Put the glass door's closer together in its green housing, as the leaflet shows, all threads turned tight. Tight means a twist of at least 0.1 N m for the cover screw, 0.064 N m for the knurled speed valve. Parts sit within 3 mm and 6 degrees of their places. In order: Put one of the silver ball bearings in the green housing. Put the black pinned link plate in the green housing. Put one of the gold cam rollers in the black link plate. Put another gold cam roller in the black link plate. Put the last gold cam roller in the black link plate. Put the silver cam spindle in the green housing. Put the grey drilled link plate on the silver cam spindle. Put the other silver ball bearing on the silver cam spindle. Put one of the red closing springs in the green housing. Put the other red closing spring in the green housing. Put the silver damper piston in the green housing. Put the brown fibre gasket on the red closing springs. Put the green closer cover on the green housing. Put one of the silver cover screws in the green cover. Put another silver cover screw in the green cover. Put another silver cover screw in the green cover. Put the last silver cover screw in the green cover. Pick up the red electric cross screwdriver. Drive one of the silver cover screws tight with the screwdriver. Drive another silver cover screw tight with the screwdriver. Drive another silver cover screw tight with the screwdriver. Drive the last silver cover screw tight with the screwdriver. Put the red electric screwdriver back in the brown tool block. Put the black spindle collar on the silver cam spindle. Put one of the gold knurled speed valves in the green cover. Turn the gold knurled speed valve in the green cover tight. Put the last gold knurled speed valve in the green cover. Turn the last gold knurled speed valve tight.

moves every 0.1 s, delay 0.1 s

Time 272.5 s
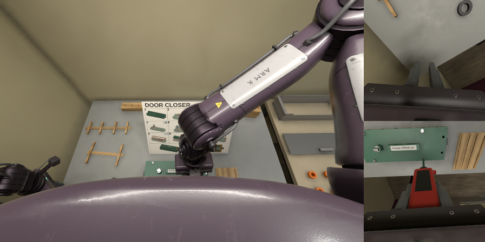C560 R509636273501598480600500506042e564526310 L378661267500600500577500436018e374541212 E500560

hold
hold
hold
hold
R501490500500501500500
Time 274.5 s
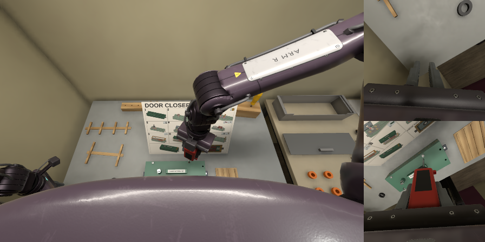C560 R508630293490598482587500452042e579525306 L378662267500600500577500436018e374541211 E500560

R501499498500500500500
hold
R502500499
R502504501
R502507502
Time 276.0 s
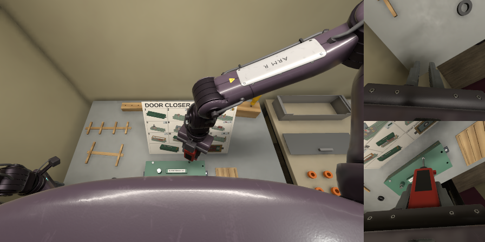C560 R508635294490598483587500451042e578528308 L378662267500600500577500436018e374541212 E500560

hold
hold
hold
hold
hold
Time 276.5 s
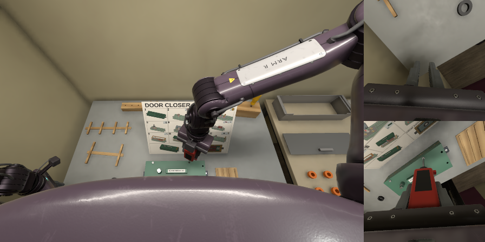C560 R508636294490598482587500451042e578528308 L378662267500600500577500436018e374541212 E500560

hold
R502505499
hold
R502505499
hold
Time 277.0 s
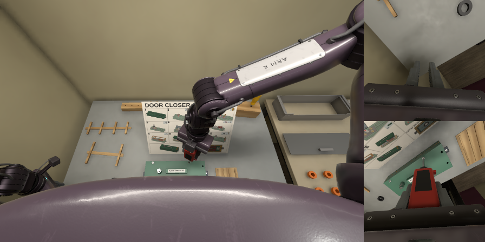C560 R508636294490598482587500451042e578528308 L378662267500600500577500436018e374541212 E500560

R502505499
hold
hold
hold
R502505499
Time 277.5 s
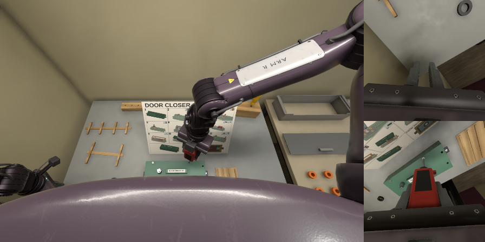C560 R508636294490598482587500451042e578529308 L378662267500600500577500436018e374541212 E500560

hold
hold
hold
hold
hold
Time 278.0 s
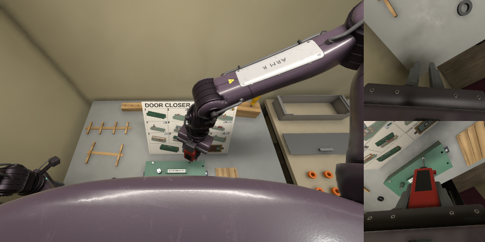C560 R508636294490598482587500451042e578529308 L378662267500600500577500436018e374541212 E500560

R502504499
hold
hold
R502505499
hold
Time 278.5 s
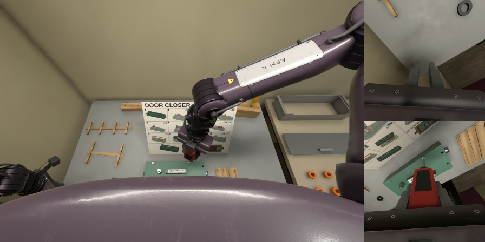C560 R508636294490598482588500452042e578529308 L378662267500600500577500436018e374541212 E500560

hold
hold
hold
hold
hold
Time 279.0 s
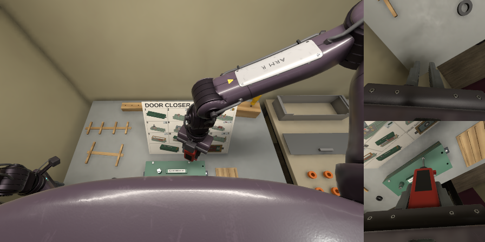C560 R508636294491598482588500453042e578529308 L378662267500600500577500436018e374541212 E500560

R502506499
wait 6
R502503499500501500500
R502500499500499501500
R502497499501498501500
R502495499501498501500
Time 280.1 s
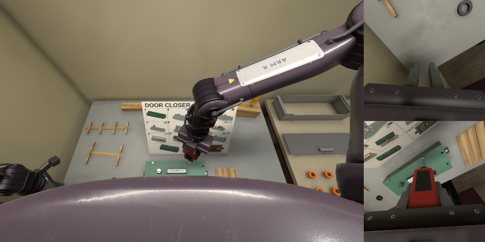C560 R508636294490598482589500454042e578529308 L378662267500600500577500436018e374541212 E500560

R501495499
R501497498
hold
hold
R503486500e502489496
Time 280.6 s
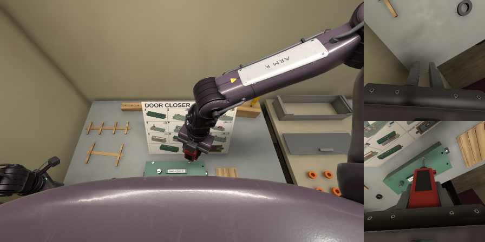C560 R508635294490598483589501455042e579528308 L378662267500600500577500436018e374541211 E500560

R507475502500502500500e509482491
R519476508500507500500
R532483513500512500500
R543490517500515500500
R548494519500517500500
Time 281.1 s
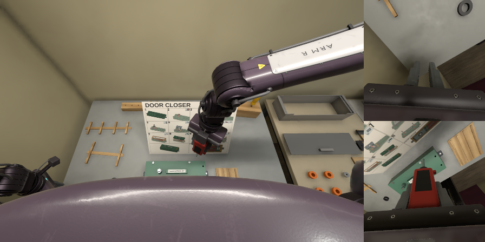C560 R518625298488598484582501443042e590522301 L378661267500600500577500436018e374541211 E500560

R550495519500517500500
R549495519500517499500e541511467
R549495519500518499500e536514466
R548495520500518499500e532519467
R548495522500518500500e524517470
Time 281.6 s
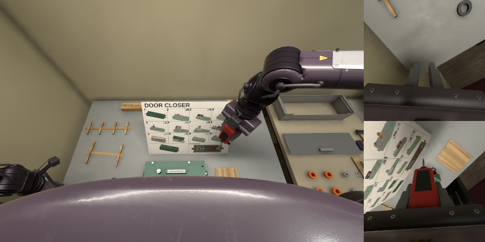C560 R545623309483598489559501419042e613527282 L377661267500600500577500436018e373541211 E500560

R548496524500518500500
R544497527500519499500
R540498530500519499500
R536499534500518500500
R532499537500518500500
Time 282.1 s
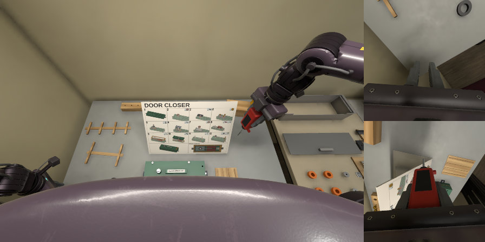C560 R569622325480598495526500404042e622533270 L377661267500600500577500436018e373541212 E500560

R526499541500518499500e491495516
R520499545501518499500e486494523
R513498549501518500500e481496529
R507498552500517500500
R501498553500516499500
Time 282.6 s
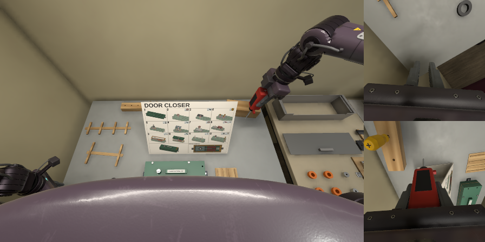C560 R581622350479598501492499400042e617532279 L377661267500600500577500436018e373541211 E500560

R496500552501515499500
R492504548501513500500
R491509542501510500500
R493515527501506500500
R496518511501503500500
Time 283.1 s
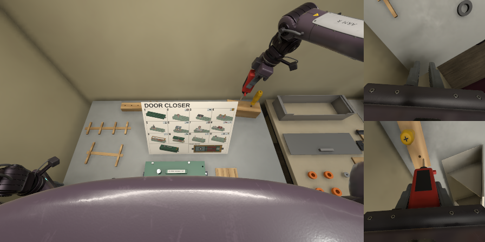C560 R579626376481598506468499405042e599535298 L377661266500600500577500436018e373541211 E500560

R499512502
hold
hold
hold
hold
